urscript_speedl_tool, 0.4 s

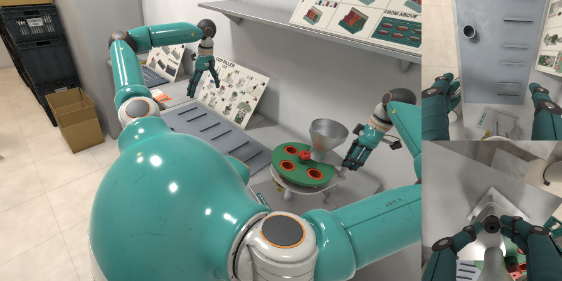R 482 515 570, -14 99 6, -44 -1 -90, 29, tips 0 -24 145, 12 22 146, -12 23 146. L -8 446 919, 0 100 0, 76 0 64, 126, tips 0 75 145, 12 -74 147, -12 -74 147. Base. Camera 748, 3 62 79, 100 -4 0

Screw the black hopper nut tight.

speedl(in_tool([-0.003, -0.001, 0.001, -0.19, 0.01, -1.29]), a=5) # right
rq_move(195) # right
set_thumb([0.000, 0.000, 0.000]) # right
set_index([0.000, 0.000, 0.000]) # right
set_middle([0.000, 0.000, 0.000]) # right
speedl(in_tool([0.000, 0.000, 0.000, 0.00, 0.00, 0.00]), a=5) # left
rq_move(0) # left
set_thumb([0.000, 0.000, 0.000]) # left
set_index([0.000, 0.000, 0.000]) # left
set_middle([0.000, 0.000, 0.000]) # left
set_base([0.000, 0.000, 0.000])
